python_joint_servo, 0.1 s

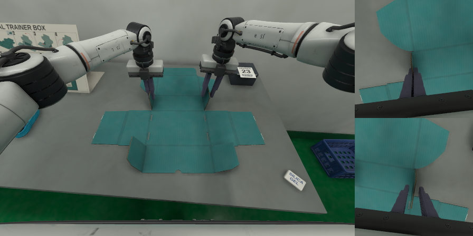R joints 96 15 -111 49 -67 76 30, 618 -135 66, 1 11 -99, 0 -99 -11, 30. L joints 86 9 -90 43 -92 87 34, 618 118 49, 0 0 -100, 0 -100 0, 2. Torso joints 322. Base. Head 0 52. Camera 146 0 484, 62 0 -78, 0 -100 0
right.servo_j([1.677, 0.256, -1.935, 0.852, -1.175, 1.328, 0.530])
right.gripper.move(0.030)
left.servo_j([1.501, 0.161, -1.566, 0.758, -1.614, 1.511, 0.595])
left.gripper.move(0.002)
torso.move(0.322)
base.move(0.000, 0.000, 0.000)
head.move(0.001, 0.901)

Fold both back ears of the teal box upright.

right.servo_j([1.662, 0.249, -1.937, 0.844, -1.179, 1.316, 0.529])
right.gripper.move(0.014)
left.servo_j([1.501, 0.160, -1.566, 0.757, -1.614, 1.512, 0.596])
left.gripper.move(0.000)
